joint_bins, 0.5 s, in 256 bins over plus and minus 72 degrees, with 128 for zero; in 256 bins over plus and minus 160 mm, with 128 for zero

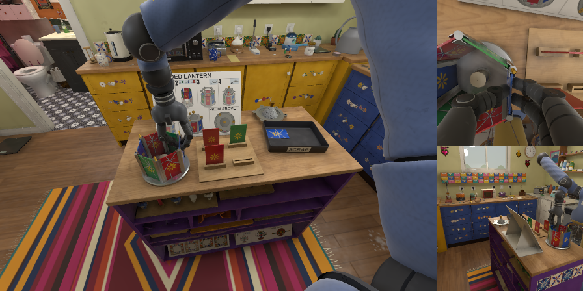R joints 129 11 -119 115 -61 26 -77, 627 40 126, 1 -7 -100, -6 -100 7, 0, tips 0 -11 176, 15 9 178, -15 9 178. Torso joints 574. Camera 137 -18 555, 72 -13 -68, -18 -98 0

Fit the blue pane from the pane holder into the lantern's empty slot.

131 129 130 128 126 132 127 31 128 113 131 128 144 130 128 143 130 128
